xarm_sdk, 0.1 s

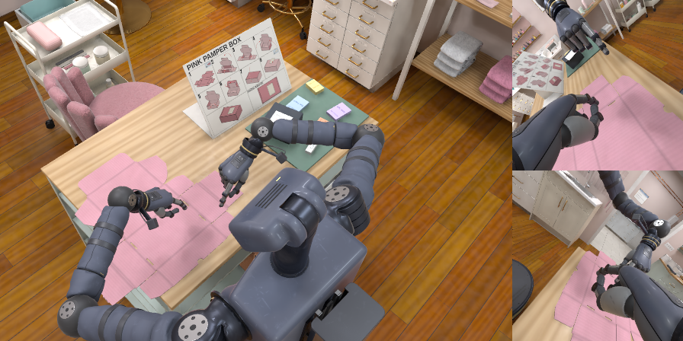R 422 -183 993, 0 18 -98, -1 98 18, 0, tips 33 78 94, 29 110 122, 6 40 64, -10 38 58, -22 37 54. L 510 17 962, 0 0 -100, -1 100 0, 0, tips 33 -78 95, 29 -110 122, 5 -40 64, -10 -38 59, -22 -38 54. Base. Camera -186 365 2233, 40 -43 -81, -70 -71 3
right.set_servo_cartesian([421.6, -182.9, 993.3, 169.9, 0.0, -179.2])
right.set_gripper_position(0)
right.move_thumb(33.1, 77.8, 94.4)
right.move_index(28.9, 110.0, 121.6)
right.move_middle(5.5, 40.0, 63.9)
right.move_ring(-9.6, 37.8, 58.4)
right.move_little(-22.0, 37.4, 54.3)
left.set_servo_cartesian([509.8, 16.8, 962.1, 180.0, -0.2, -179.3])
left.set_gripper_position(0)
left.move_thumb(32.7, -78.1, 94.7)
left.move_index(28.9, -109.7, 121.5)
left.move_middle(5.2, -40.5, 63.9)
left.move_ring(-9.8, -37.8, 58.9)
left.move_little(-22.1, -37.8, 54.4)
base.move(0.0, 0.0, 0.0)

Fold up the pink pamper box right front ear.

right.set_servo_cartesian([421.6, -183.1, 993.1, 169.9, 0.0, -179.3])
right.move_middle(5.4, 39.8, 64.2)
right.move_ring(-9.6, 37.6, 58.9)
right.move_little(-21.9, 37.4, 54.2)
left.set_servo_cartesian([509.7, 16.8, 961.9, 180.0, -0.2, -179.3])
left.set_gripper_position(1)
left.move_thumb(32.6, -78.0, 94.8)
left.move_index(28.4, -110.1, 121.6)
left.move_middle(5.2, -40.1, 63.7)
left.move_ring(-9.8, -37.9, 58.4)
left.move_little(-22.0, -37.9, 54.3)
base.move(1.5, 0.0, 0.4)
